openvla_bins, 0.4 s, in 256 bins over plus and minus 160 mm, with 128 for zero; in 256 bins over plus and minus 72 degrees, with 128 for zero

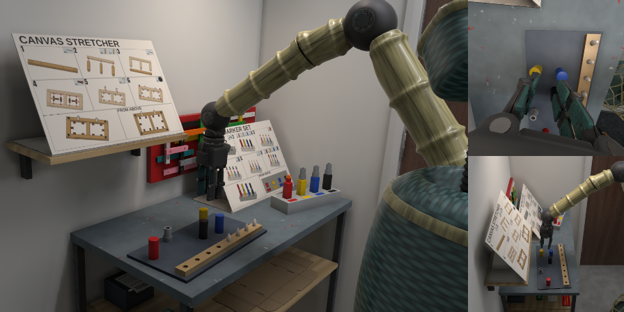R -74 106 1297, -9 95 29, 65 28 -71, 36. Base. Camera 1368, 5 -97 -25

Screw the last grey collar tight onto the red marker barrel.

69 149 84 130 116 125 81 128 128 128
